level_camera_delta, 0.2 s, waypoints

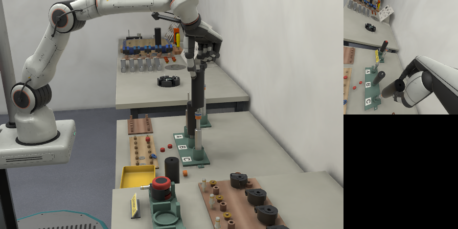R 86 346 1356, 0 100 0, 56 0 83, 24, tips 21 35 176, 22 96 178, 9 64 89, -14 61 79, -31 60 72. Base. Camera 701, -1 35 94, 100 3 0

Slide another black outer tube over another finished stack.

R500499500500500500485t503524493i503475493m500500500r500500500l501499500
